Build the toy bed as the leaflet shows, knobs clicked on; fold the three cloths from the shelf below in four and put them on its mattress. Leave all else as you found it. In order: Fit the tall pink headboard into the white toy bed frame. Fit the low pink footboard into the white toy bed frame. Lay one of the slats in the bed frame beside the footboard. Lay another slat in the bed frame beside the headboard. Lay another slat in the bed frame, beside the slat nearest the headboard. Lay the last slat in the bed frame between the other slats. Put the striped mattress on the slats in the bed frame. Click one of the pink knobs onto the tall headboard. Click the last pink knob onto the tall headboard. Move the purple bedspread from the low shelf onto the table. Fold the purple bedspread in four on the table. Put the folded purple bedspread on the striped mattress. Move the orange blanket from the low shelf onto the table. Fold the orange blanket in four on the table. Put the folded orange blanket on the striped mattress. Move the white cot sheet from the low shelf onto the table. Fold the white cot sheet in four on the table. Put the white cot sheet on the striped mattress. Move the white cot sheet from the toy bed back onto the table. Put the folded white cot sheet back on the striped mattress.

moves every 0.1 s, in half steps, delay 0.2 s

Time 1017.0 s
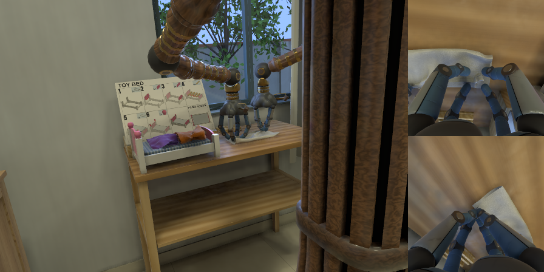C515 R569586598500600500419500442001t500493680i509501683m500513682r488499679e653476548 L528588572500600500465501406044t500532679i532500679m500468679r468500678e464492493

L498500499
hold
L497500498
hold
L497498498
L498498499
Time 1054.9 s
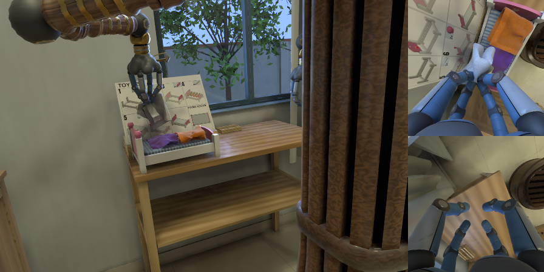C515 R617556590500600500419500442048t500466679i534500678m500534678r466500678e696454528 L438530533497598517599505490006t500513680i514500680m500487681r485500680e402466424

L490506501509500508500
L492506502512500508500
L493506500512500508500
L490506501509500508500
L492506502509500508500
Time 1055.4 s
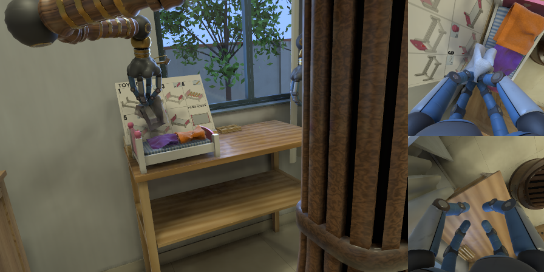C515 R617556590500600500419500442048t500466679i534500678m500534678r466500678e696454528 L436532534491596525599512491006t500513680i514500680m500487681r486500680e401468420

L492506502509500508500
L492506502511500509500
L493508500512500508500
L493510500510500506500e499506490
L494516498509500508500
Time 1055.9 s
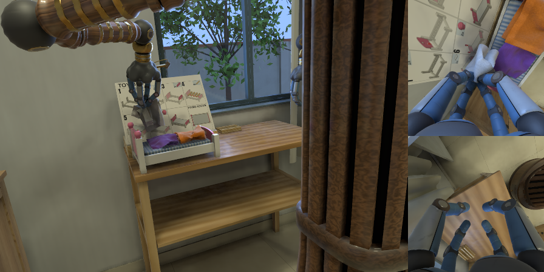C515 R617556590500600500419500442048t500466679i534500678m500534678r466500678e696454528 L433534536483592534597521492006t500513680i514500680m500487681r486500680e401470417

L497522498509500508500
L499530494510500506500
L499530494512500508500
L503532492511500509500
L508530488509500508500e505524492
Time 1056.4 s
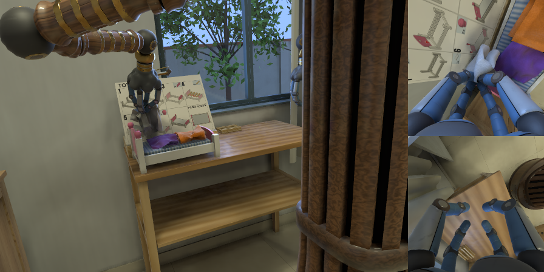C515 R617556590500600500419500442048t500466679i534500678m500534678r466500678e696454528 L431539536477588541596528494006t500513680i514500680m500487681r486500680e401475413

L512526484507500504500
L515522481505500503500
L518520479504500505500
L522520476504500505500
L522518476505500503500e505520489
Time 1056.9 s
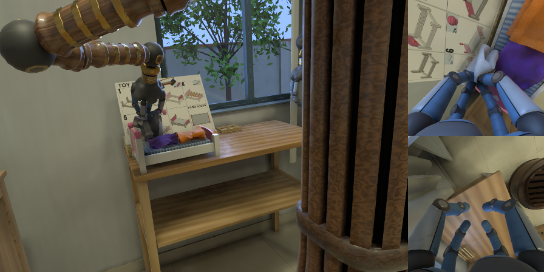C515 R617556589500600500419500442048t500466679i534500678m500534678r466500678e696454528 L434548533471583548594534497006t500513680i514500680m500487681r486500680e403482408

L520518477505500503500e505518492
L520518477e505518492
L521518475502500501500e505518492
L523516475502500501500e505518492
L523514475503500502500e508518495
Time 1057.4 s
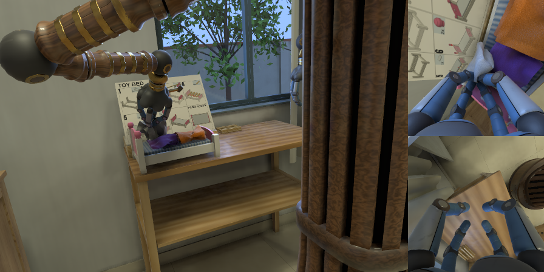C515 R617556589500600500419500442048t500466679i534500678m500534678r466500678e696454528 L439552527469580551593537498006t500513680i514500680m500487681r486500680e404488404

L521514475
L521516475502500501500
L523514475
L523512475
L522512474e506510499
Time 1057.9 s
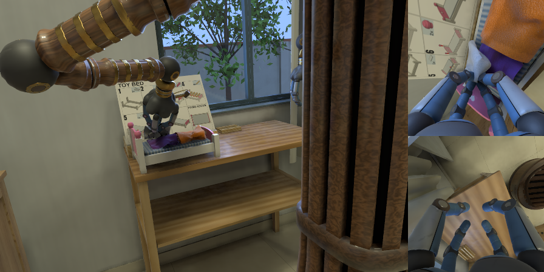C515 R617556589500600500419500442048t500466679i534500678m500534678r466500678e696454528 L445557520468579553592538499006t500513680i514500680m500487681r486500680e405493400

L523512475502500501500e504510498
L518508479
L516506482
L512506484
L508504488
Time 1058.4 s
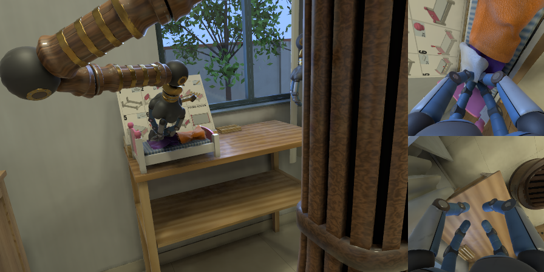C515 R617556589500600500419500442048t500466679i534500678m500534678r466500678e696454528 L451560514467578553592539499006t500513680i514500680m500487681r486500680e407496398

hold
L502500497
L501500498
hold
hold
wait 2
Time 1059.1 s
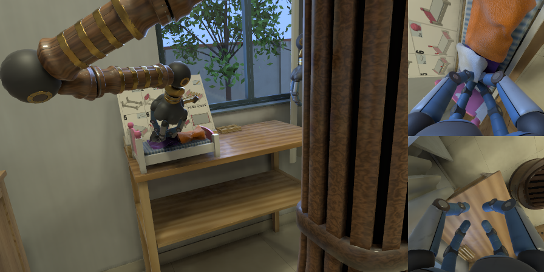C515 R617556589500600500419500442048t500466679i534500678m500534678r466500678e696454528 L453562513467578553592539499006t500513680i514500680m500487681r486500680e407498397

L501500498
hold
hold
L500498500
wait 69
L500500496501500503500
L502500497501500506500
L503500495503500507500
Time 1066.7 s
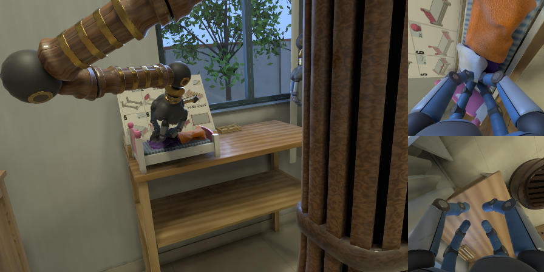C515 R617556589500600500419500442048t500466679i534500678m500534678r466500678e696454528 L453561513467578553592539499006t500513680i514500680m500487681r486500680e407498397

L503500495506500506500
L503500495506500509500
L503500495506500509500e502504508
L503502495505500508500
L500502496505500508500
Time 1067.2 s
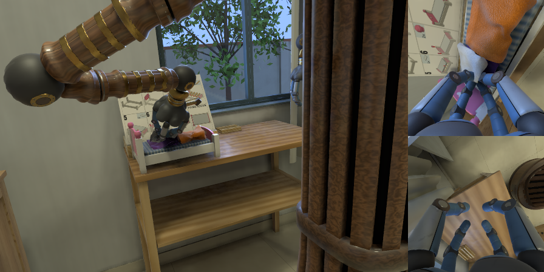C515 R617556589500600500419500442048t500466679i534500678m500534678r466500678e696454528 L453562512462574556589545500006t500513680i514500680m500487681r486500680e408500398

L502502494506500509500
L503500495505500510500
L503502495504500509500
L503502495505500508500
L503502495506502509500
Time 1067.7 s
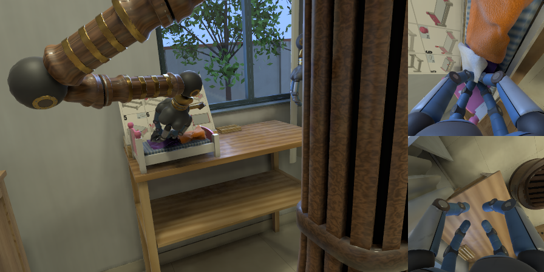C515 R617556589500600500419500442048t500466679i534500678m500534678r466500678e696454528 L454562512456568559585553502006t500513680i514500680m500487681r486500680e409502399

L503502495506502509500
L502500494506500509500
L502502494505500508500
L502502497505500508500
L502502497505500508500
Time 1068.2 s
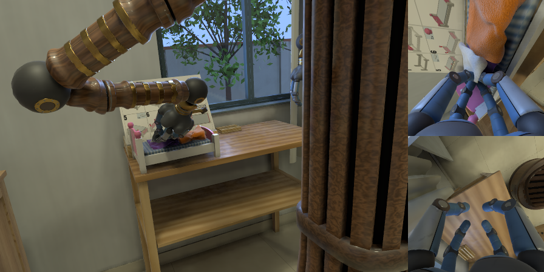C515 R617556589500600500419500442048t500466679i534500678m500534678r466500678e696454528 L454562511452561563581559505006t500513680i514500680m500487681r486500680e410504399

L502500497505500508500
hold
L500500496501500503500e499496509
hold
L499500497502500501500
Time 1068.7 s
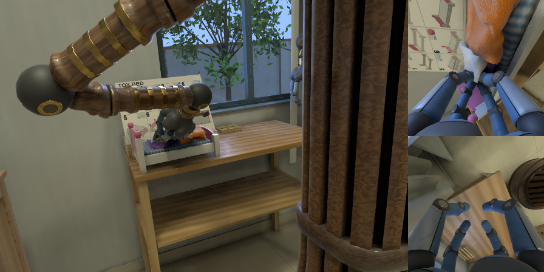C515 R617556590500600500419500442048t500466679i534500678m500534678r466500678e696454528 L455563511449556565577563506006t500513680i514500680m500487681r486500680e411506400

hold
L501498498
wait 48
L499498497t500490494i485500491m500517490r516500491
L500498496t500499497i495500495m500506494r506500495
L502498494t500510499i508500498m500492497r492500498
L502496494t500515500i514500499m500485498r486499499
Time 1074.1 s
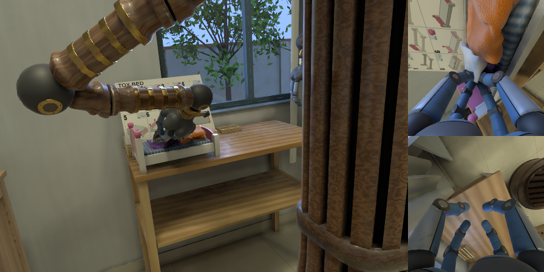C515 R617556590500600500419500442048t500466679i534500678m500534678r466500678e696454528 L455563510448555565577564507006t500513679i514500680m500487681r485500680e411505401

L502496494t500515501i516500501m500483500r484499500
L502498494t500507500i509500501m500489501r491500501
L502498494t500502500m500496501
hold
L502496494
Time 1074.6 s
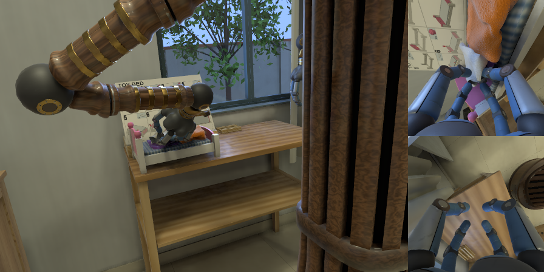C515 R617556589500600500419500442048t500466679i534500678m500534678r466500678e696454528 L455562509448555565577564507038t500529679i529500679m500472678r471500678e411505400

hold
L502498494
L502498494
L503496495
L502496497
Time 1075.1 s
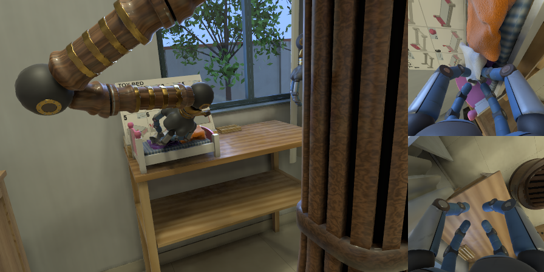C515 R617556590500600500419500442048t500466679i534500678m500534678r466500678e696454528 L456562508448555565577564507039t500529679i529500679m500471679r471500679e411505400

L502498497
hold
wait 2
L502496494
L505494489
L510492485
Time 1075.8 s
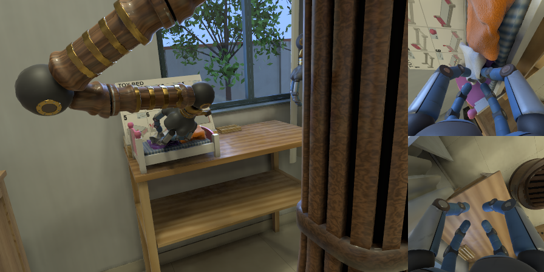C515 R617556590500600500419500442048t500466679i534500678m500534678r466500678e696454528 L456561508448555565577564507039t500529679i529500679m500471679r471500679e411506400

L513490480e498498503
L516486475
L519480474
L518476476496500500500
L517474477491500499500
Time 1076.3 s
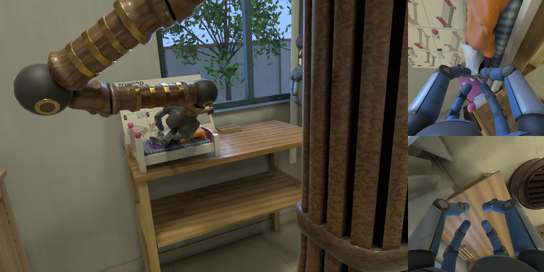C515 R617556589500600500419500442048t500466679i534500678m500534678r466500678e696454528 L459559504448555566577564507039t500529679i529500679m500471679r471500679e411505399

L514478483491500499500
L508488491
hold
hold
hold
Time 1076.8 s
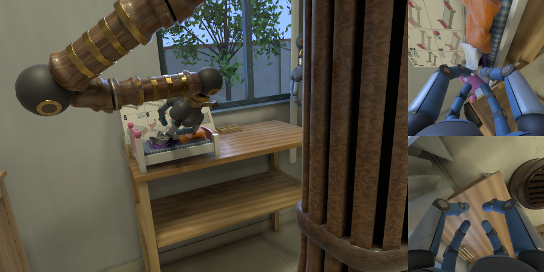C515 R617556590500600500419500442048t500466679i534500678m500534678r466500678e696454528 L463554499449559563577564503039t500529679i529500679m500471679r471500679e411506400

L497492505t500506500i506500500m500494500r495500500e496494507
L494484513499500497500t500511500i512500500m500489500r489500500e498492511
L492478521t500515500i516500500m500484500r484500500e497492512
L490472527499500497500t500515500i516500500m500484500r484500500e498492515
L488468530496502495500e494486513
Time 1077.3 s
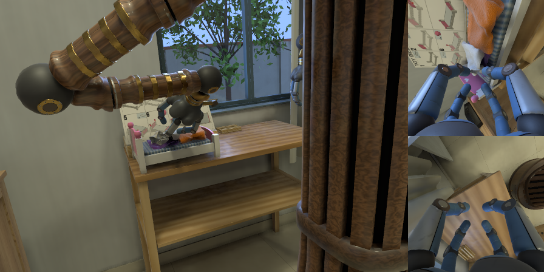C515 R617556589500600500419500442048t500466679i534500678m500534678r466500678e696454528 L463553500449559563577563503045t500533679i532500678m500468679r468500679e411505401

L486470529493506493500e487476509
L482474524490510494500e483464501
L483480520487514494500e479454496
L482482517485516493500
L483484515485518493500
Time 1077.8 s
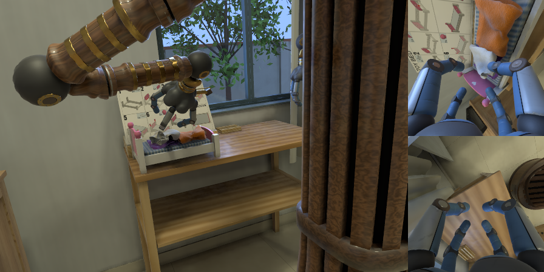C515 R617557590500600500419500442048t500466679i534500678m500534678r466500678e696454528 L459545508455565561580559496080t500550679i550500678m500450679r451500679e408500403

L483484515485518493500
L482484517485516493500
L482484517484516492500
L482484517484516492500e485444505
L484486514487518494500e489448502
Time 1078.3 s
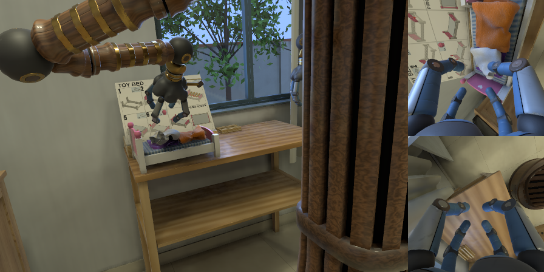C515 R617556589500600500419500442048t500466679i534500678m500534678r466500678e696454528 L455541514468576556581552475080t500550679i550500678m500450679r450500679e403486401

L486488510489518495500
L488492507489520498500
L492494505493522500500
L493496503493522500500
L493496503492522502500
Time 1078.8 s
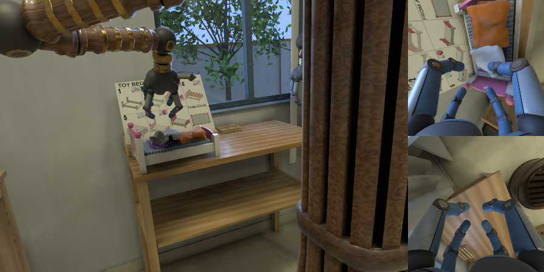C515 R617556589500600500419500442048t500466679i534500678m500534678r466500678e696454528 L452538517481584550578544455080t500550679i550500678m500450679r450500679e400473401

L493496503493522503500e494464501
L493496503494522501500
L493496503493522500500
L493496503492522502500
L493498503492522502500
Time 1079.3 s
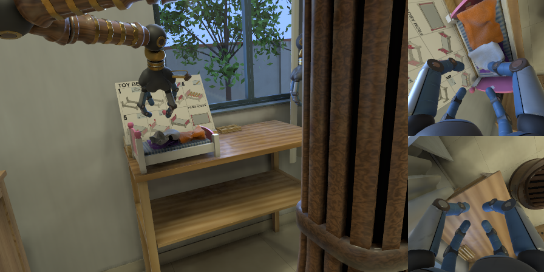C515 R617556590500600500419500442048t500466679i534500678m500534678r466500678e696454528 L450538519489588547565542437080t500550679i550500678m500450679r450500679e399464400

L493498503493522500500
L496496502493522500500e500470514
L494496501492522502500
L493496503492522502500
L493498503493522500500
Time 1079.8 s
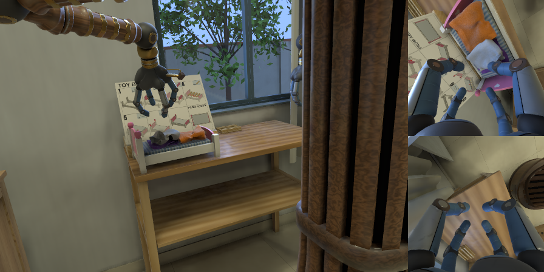C515 R617556589500600500419500442048t500466679i534500678m500534678r466500678e696454528 L449538520498591542550537422080t500550679i550500678m500450679r450500679e398456402

L495498504494522501500
L495496504493522503500
L493496503492522502500
L493496503492522502500e502484523
L493498503492522502500
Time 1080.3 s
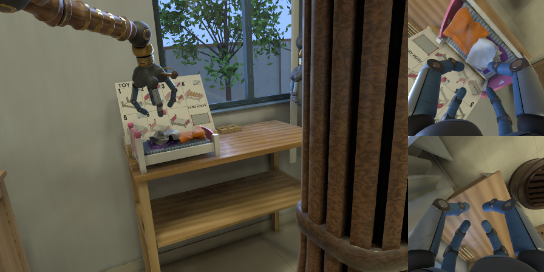C515 R617556589500600500419500442048t500466679i534500678m500534678r466500678e696454528 L447537521504594535531532410080t500550679i550500678m500450679r450500679e399451405

L495498504492522502500
L495498504493522500500
L493496503492520502500
L494496501492520502500
L495496504493522503500e505490529
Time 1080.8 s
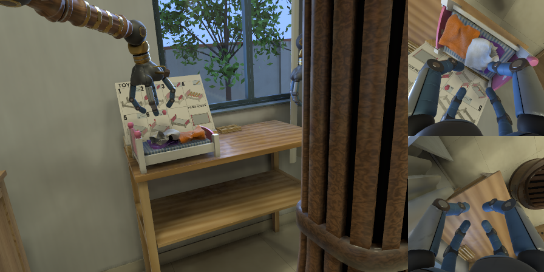C515 R617556589500600500419500442048t500466679i534500678m500534678r466500678e696454528 L446537522510596526510525404080t500550679i550500678m500450679r450500679e399448410

L495498504493522503500
L495498504492522502500
L495496504492522502500
L495498504492522502500
L495498504492522502500
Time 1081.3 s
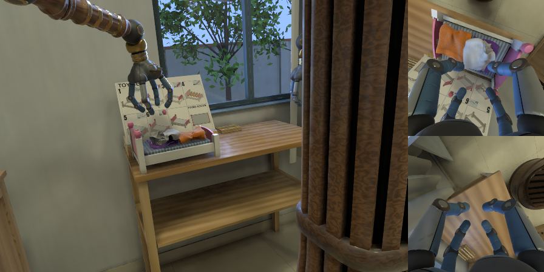C515 R617556589500600500419500442048t500466679i534500678m500534678r466500678e696454528 L444536524512598516489518402080t500550679i550500678m500450679r450500679e400446416

L495496504494520501500
L496496502494518501500e507496530
L497498501494516501500
L498498499496512502500
L497500501497508501500
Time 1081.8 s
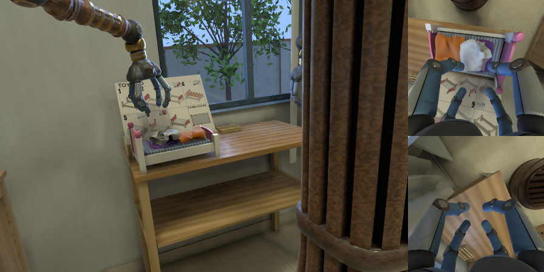C515 R617556589500600500419500442048t500466679i534500678m500534678r466500678e696454528 L443536525514599507470511405080t500550679i550500678m500450679r450500679e401445422

hold
hold
hold
L500498496502502501500
L500498496502506501500
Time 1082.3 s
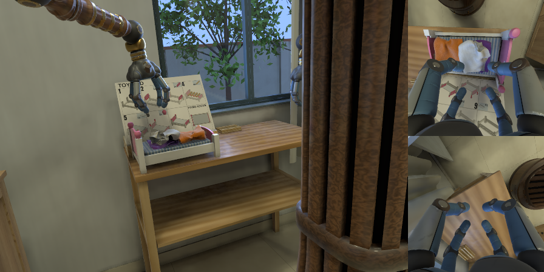C515 R617556590500600500419500442048t500466679i534500678m500534678r466500678e696454528 L443536525514599504463509407080t500550679i550500678m500450679r450500679e402445425

L501500498503512499500
L501500498504514498500
L500500496504518498500
L500500496506520499500
L500502496507522497500e500510500
